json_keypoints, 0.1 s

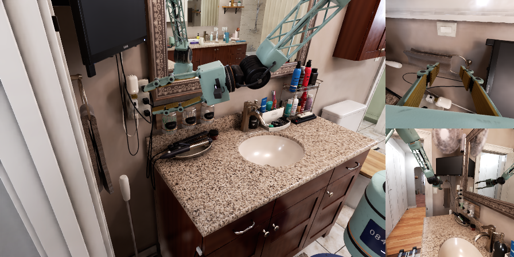R 772 -581 428, 87 -42 -26, 24 -11 97, 70. Base. Camera 1032 101 716, -45 -75 -49, -86 51 2
{"arm": {"points": [668.0, -529.9, 458.7, 761.6, -575.5, 383.9, 782.8, -585.5, 471.1]}, "base": [0.0, 0.0, 0.000]}

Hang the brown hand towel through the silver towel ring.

{"done": true}
